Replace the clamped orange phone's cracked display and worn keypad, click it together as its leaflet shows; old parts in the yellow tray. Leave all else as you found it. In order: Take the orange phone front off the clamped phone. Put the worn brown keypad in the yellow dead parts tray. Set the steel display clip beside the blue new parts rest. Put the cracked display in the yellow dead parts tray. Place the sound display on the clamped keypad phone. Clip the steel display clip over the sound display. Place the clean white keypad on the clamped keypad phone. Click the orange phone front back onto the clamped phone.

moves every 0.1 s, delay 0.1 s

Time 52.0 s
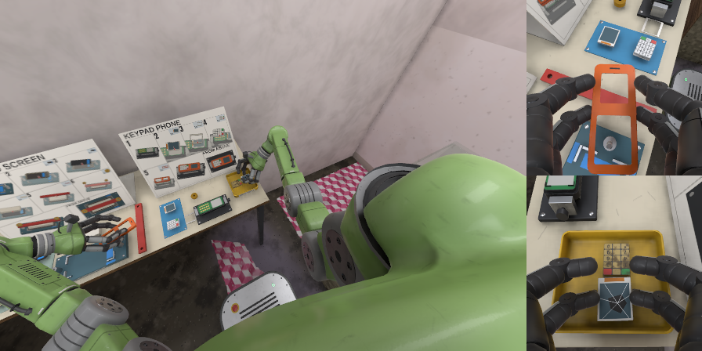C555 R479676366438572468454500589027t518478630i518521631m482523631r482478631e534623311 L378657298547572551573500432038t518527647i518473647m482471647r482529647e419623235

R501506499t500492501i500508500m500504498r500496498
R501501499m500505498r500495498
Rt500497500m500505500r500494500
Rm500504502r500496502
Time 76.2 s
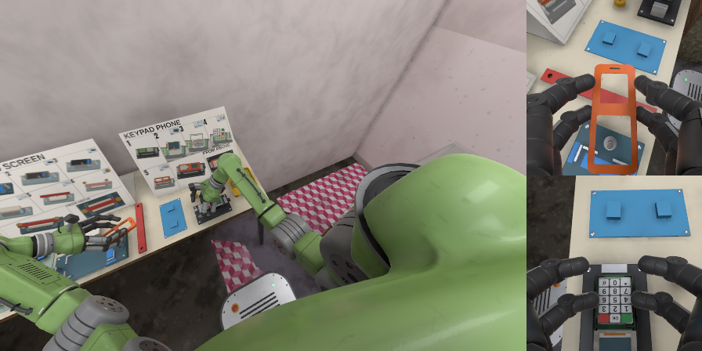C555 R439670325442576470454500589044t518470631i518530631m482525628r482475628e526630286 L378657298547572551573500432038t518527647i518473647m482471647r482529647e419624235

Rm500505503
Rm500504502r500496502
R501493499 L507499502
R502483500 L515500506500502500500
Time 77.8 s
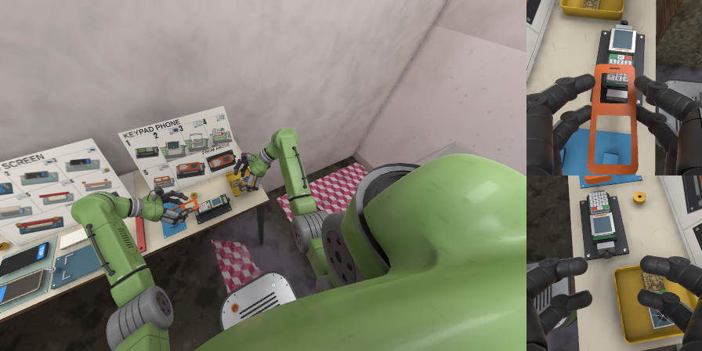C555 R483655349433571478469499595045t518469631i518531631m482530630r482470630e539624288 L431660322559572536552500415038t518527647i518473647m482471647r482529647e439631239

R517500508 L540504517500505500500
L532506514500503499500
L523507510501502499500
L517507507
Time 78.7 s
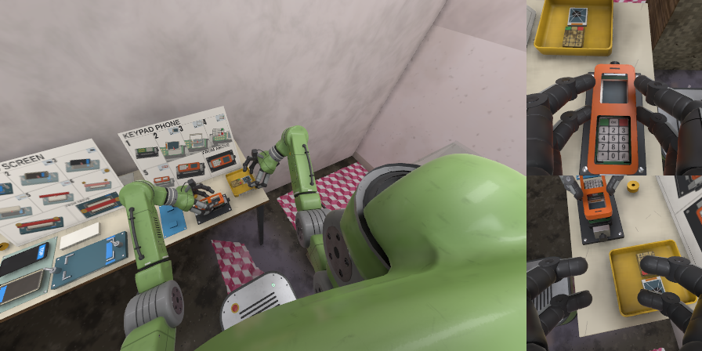C555 R489655352432570479470500595045t518469631i518531631m482530630r482470630e541623290 L451665332562572532546500411038t518527647i518473647m482471647r482529647e445633243

hold
R499500499 L500500498
L499500498
R499499498
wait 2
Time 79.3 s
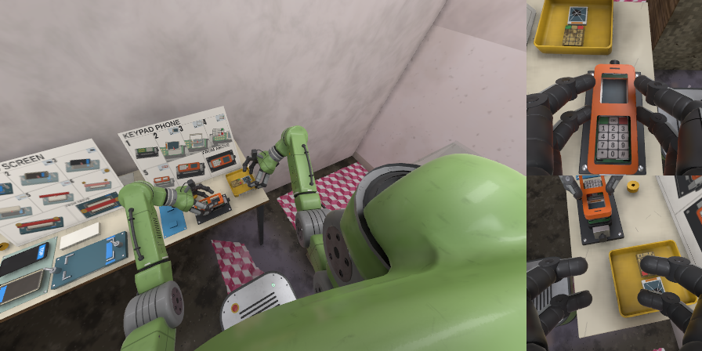C555 R488655352432570479470500595045t518469631i518531631m482530630r482470630e541623290 L451665331562572532546500411038t518527647i518473647m482471647r482529647e445633243

L501505499e501497499
L502511499e501499498
Re500499501 L501513499e501503498
L500513498
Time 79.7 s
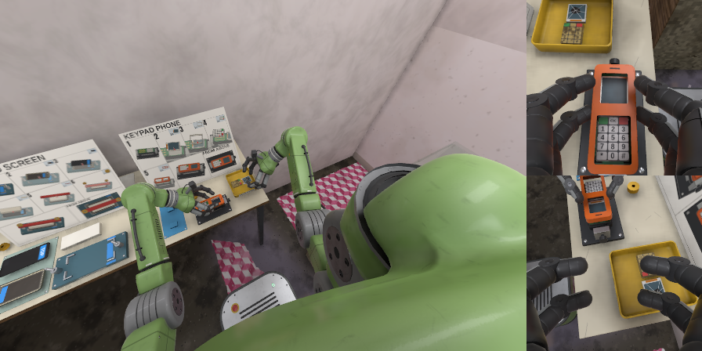C555 R488656352432570479470500595045t518469631i518531631m482530630r482470630e541624289 L451669331562572532545500411038t518527647i518473647m482471647r482529647e445634242

L500511499
L500513498m500538484
L500514498r500461484
hold
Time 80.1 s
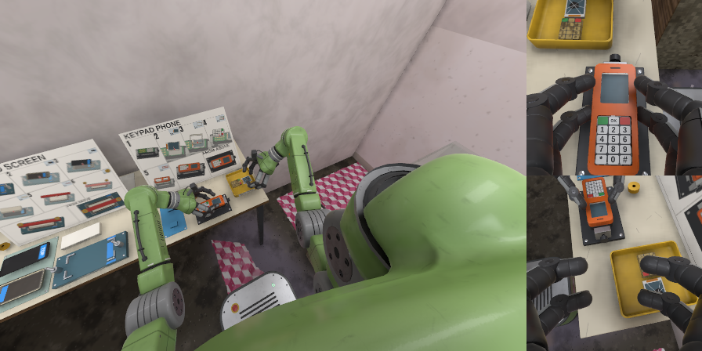C555 R488655352432570479470500595045t518469631i518531631m482530630r482470630e540624290 L450671333562571533546501411038t518527647i518473647m482472646r482529646e444634243

hold
L501504498r500461484
L501497498
L501497498
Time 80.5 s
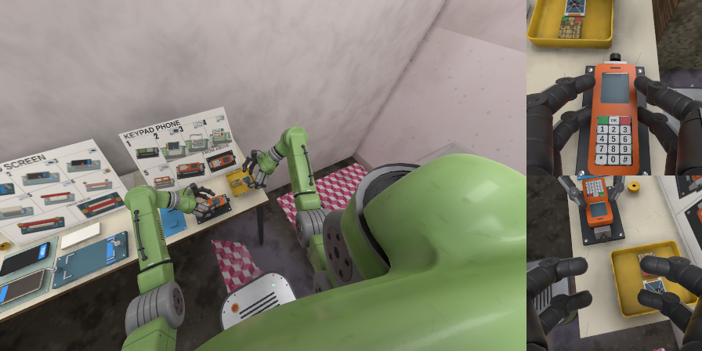C555 R488656352432570479470500595045t518469631i518531631m482530630r482470630e540624290 L450670332562572532546500411038t518527647i518473647m482472646r482529646e444634243

hold
hold
hold
R501499499 L500499499t500503500i500497500m500535486r500465485
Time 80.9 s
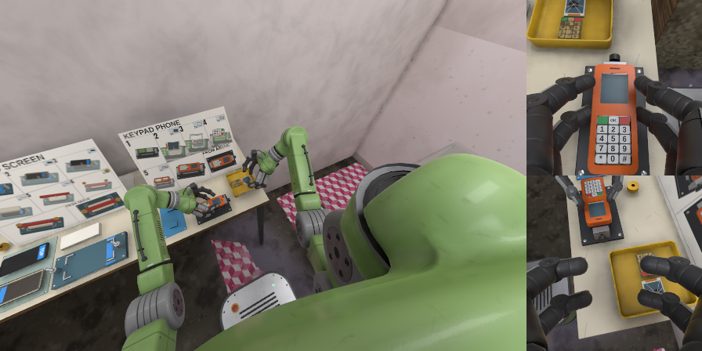C555 R488655352432570479470500595045t518469631i518531631m482530630r482470630e541623289 L451670331562572532546500411038t518527647i518473647m482471647r482529647e445633242

L500500499t500509500i500491500m500530488r500470488
Lt500514500i500486500m500523491r500476491
Lt500515500i500485500m500517493r500483493
L500500499i500489500m500514494r500486494
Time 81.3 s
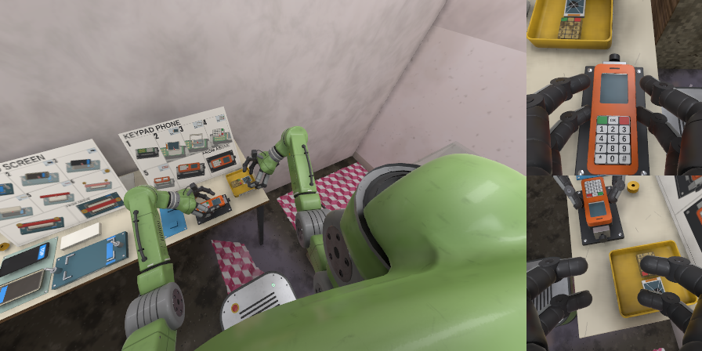C555 R488655352432570479470500595045t518469631i518531631m482530630r482470630e541623290 L451670331562572532546500411059t518538647i518463647m482471646r482529646e445634242

Lm500512496r500489495
Lm500509497r500491497
Lm500506498r500494498
Lm500504499r500497499
Lm500501500r500499500
Lm500498500r500502500
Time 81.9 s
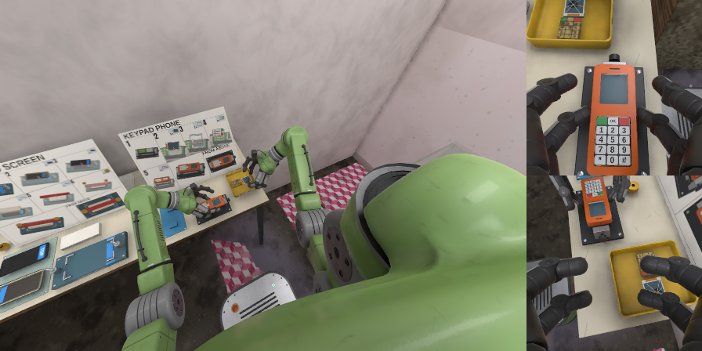C555 R488655352432570479470500595045t518469631i518531631m482530630r482470630e541623289 L451670331562572532546500411074t518545647i518455647m482469645r482531645e445634242

Lm500496501r500505501
Lm500494501r500507501
Lm500490501r500510501
Lm500490501r500510501
Lm500492501
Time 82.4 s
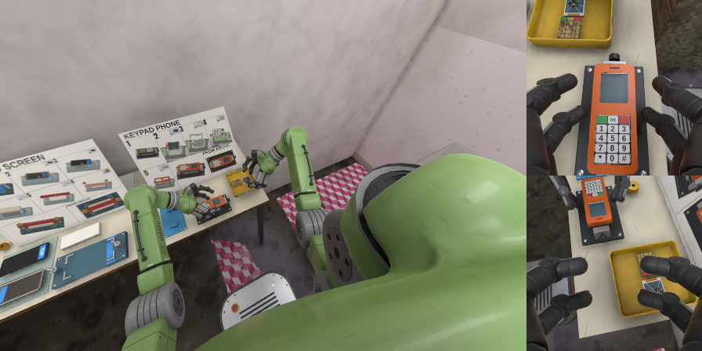C555 R488655352432570479470500595045t518469631i518531631m482530630r482470630e541623290 L451670331562572532546500411074t518545647i518455647m482461646r482539646e445634242

Lr500504500
Lm500498500r500502500
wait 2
L500492499
L500483499
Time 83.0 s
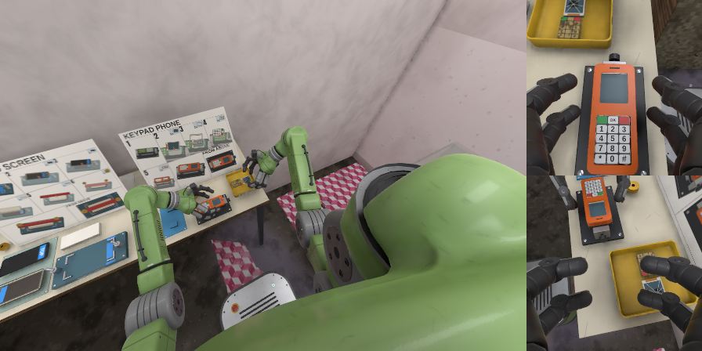C555 R488655352432570479470500595045t518469631i518531631m482530630r482470630e541623290 L451670331562572532546500411074t518545647i518455647m482455647r482545647e445634242

L497476497500499500500
L491474494500498500500
L479477489500497500500
L468481483500495499500
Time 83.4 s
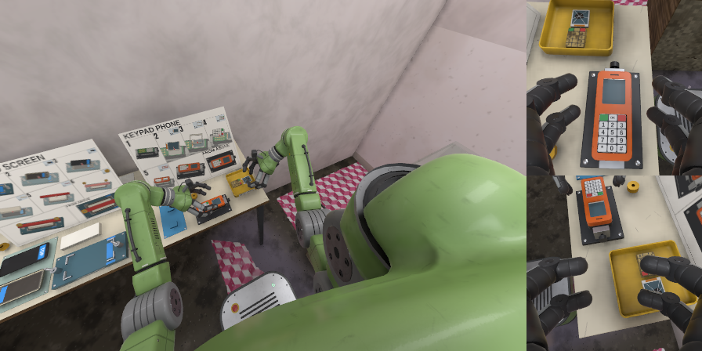C555 R488655352432570479470500595045t518469631i518531631m482530630r482470630e541623290 L448660330561572533548500412074t518545647i518455647m482455647r482545647e444630241

L461485479500494499500
L458487479500494499500
Re500499501 L459488479500494499500e489495495
L462490480500494500500e489495496
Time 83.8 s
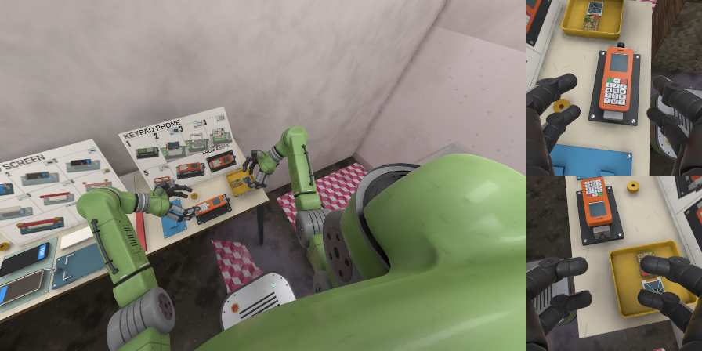C555 R488655352432570479470500595045t518469631i518531631m482530630r482470630e541623290 L433654323559571539555500416074t518545647i518455647m482455647r482545647e441627238

L470492485500496500500e491495498
L480494490500497500500
L490497494
hold
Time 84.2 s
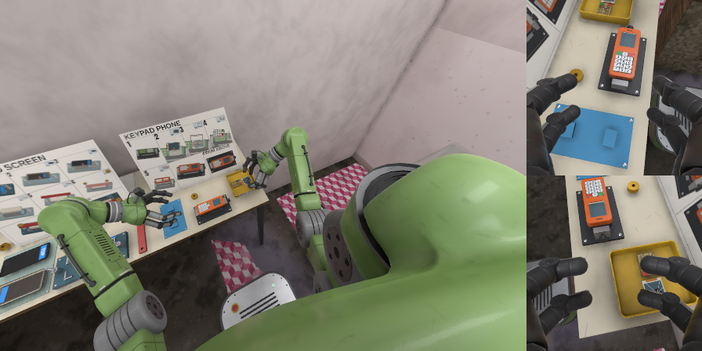C555 R488656352432570479470500595045t518469631i518531631m482530630r482470630e541624290 L420651316556570543561500421074t518545647i518455647m482455647r482545647e438626237

hold
hold
hold
hold
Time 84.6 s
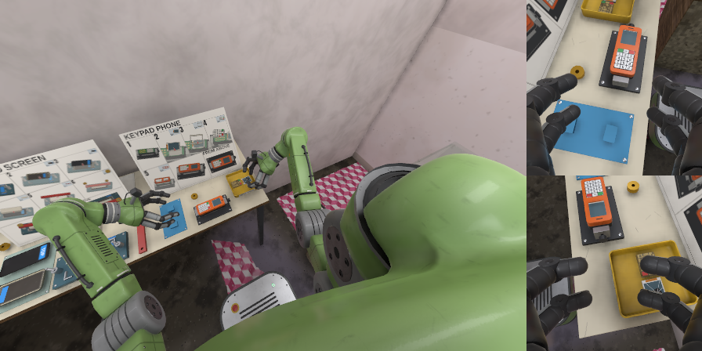C555 R488656352432570479470500595045t518469631i518531631m482530630r482470630e541623290 L419651316556571543561500421074t518545647i518455647m482455647r482545647e437626237

L501500500
hold
L501499499
hold
hold
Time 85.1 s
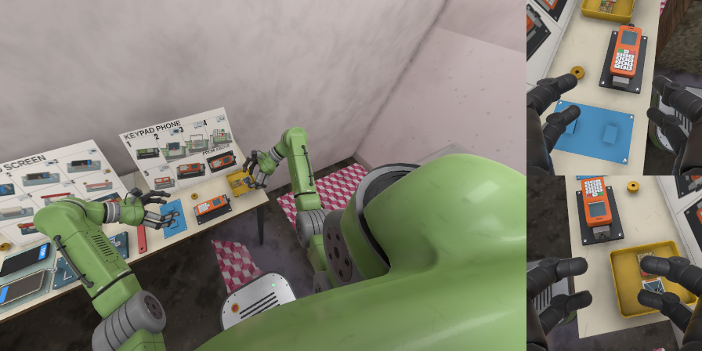C555 R488656352432570479470500595045t518469631i518531631m482530630r482470630e541623290 L420651316556571543561500421074t518545647i518455647m482455647r482545647e438626237

hold
hold
hold
hold
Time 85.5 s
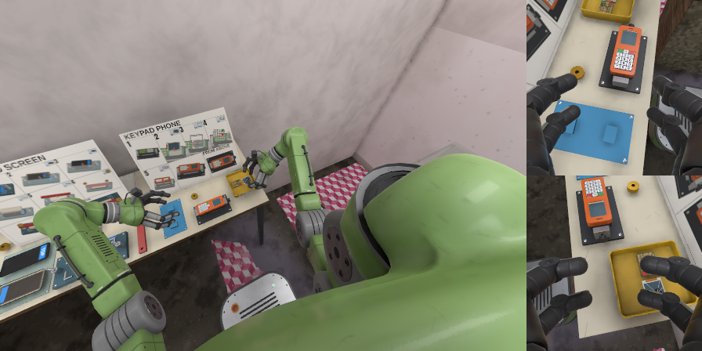C555 R488656352432570479470500595045t518469631i518531631m482530630r482470630e541623290 L420651316556571543561500421074t518545647i518455647m482455647r482545647e438626237

hold
hold
hold
hold
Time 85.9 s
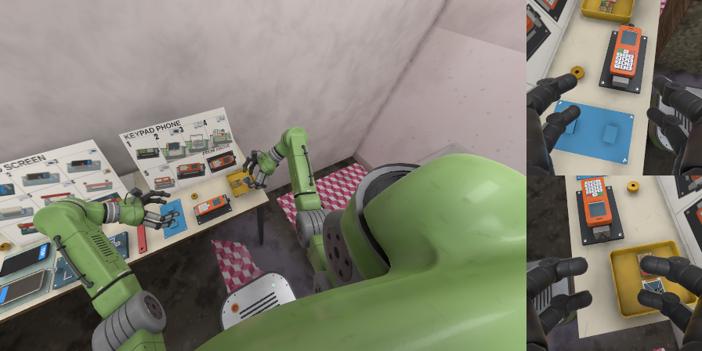C555 R488656352432570479470500595045t518469631i518531631m482530630r482470630e541623290 L420651316556571543561500421074t518545647i518455647m482455647r482545647e438626237

done
